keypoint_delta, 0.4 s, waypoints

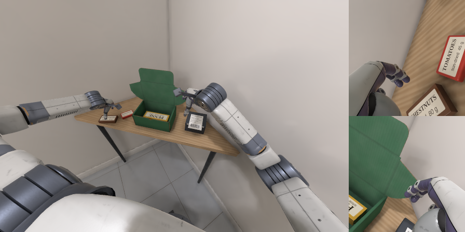R 55 372 445, -25 94 24, 4 -23 97, 84, tips 15 -3 124, 23 96 125, 7 96 125, -10 40 66, -22 39 59. L -426 514 548, -35 94 5, 0 5 -100, 79, tips 15 1 125, 24 -94 125, 7 -94 125, -10 -40 66, -21 -40 59. Base. Head 22 45. Camera 591, 0 71 71, 100 0 0

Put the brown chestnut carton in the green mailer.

R500500500499499505499501496t500500500i500500500m500500500r500500500l500500500 L483545500499499513499502485t500493500i500509500m500508500r500500500l500500500 B500500500
